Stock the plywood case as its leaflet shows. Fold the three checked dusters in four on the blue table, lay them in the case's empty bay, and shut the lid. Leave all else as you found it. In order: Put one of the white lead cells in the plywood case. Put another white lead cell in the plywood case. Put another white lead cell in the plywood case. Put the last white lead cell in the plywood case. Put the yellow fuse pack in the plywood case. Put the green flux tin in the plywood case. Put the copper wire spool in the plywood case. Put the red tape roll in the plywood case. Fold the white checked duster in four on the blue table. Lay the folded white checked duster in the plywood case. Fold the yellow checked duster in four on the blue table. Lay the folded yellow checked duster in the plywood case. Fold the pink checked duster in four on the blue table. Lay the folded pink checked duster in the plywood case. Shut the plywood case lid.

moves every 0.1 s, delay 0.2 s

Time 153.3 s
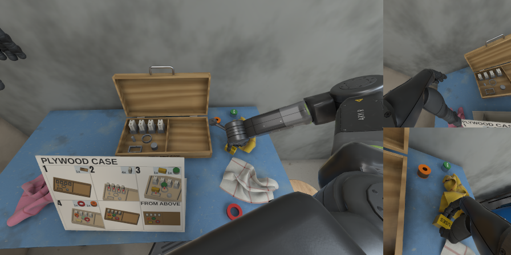C551 R548651348493599490560512579022t515526624i524564625m506563625r490540565l478539559e601557321 L412536320500600500537500407096t515512623i521394624m504394625r487393622l472396602e376535254 E478550

Rt501515496i499491497r500500497
Rr500500497l500500498
Rr500500497l500500498
hold
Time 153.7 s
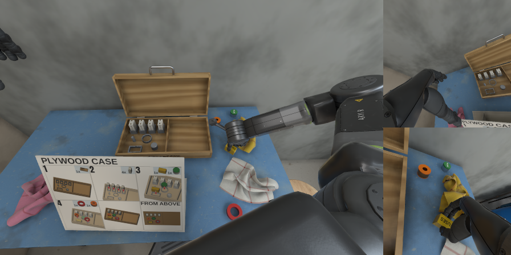C551 R548651348493599490560512579021t515527624i524564625m506564625r490540561l479540555e601557321 L412536320500600500537500407096t515512623i521394624m504394625r487393622l472396602e376535254 E478550

Rr500501498l500501498
hold
hold
R500488499m500492497r499501499l500501499
R499476500
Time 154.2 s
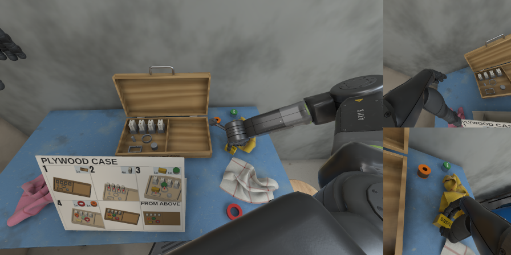C551 R548651348493599490560512579021t515527624i524564625m506563625r491540557l479541552e601557321 L412536320500600500537500407096t515512623i521394624m504394625r487393622l472396602e376535254 E478550

R495469501
R490471502500499499500r500502499e500486502
R480473503501494499500
R470475505501490499500
